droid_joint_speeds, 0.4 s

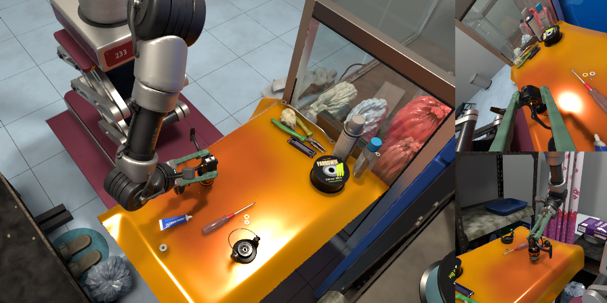R joints 7 76 -29 90 -107 -87 38, 490 -27 123, -8 82 -56, 86 -22 -45, 41. Torso joints 27. Camera 898 -342 909, -42 40 -82, 64 77 4

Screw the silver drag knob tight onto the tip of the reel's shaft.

[-0.03, 0.09, -0.01, -0.25, -0.18, -0.08, 0.00, 0.67, 0.000]
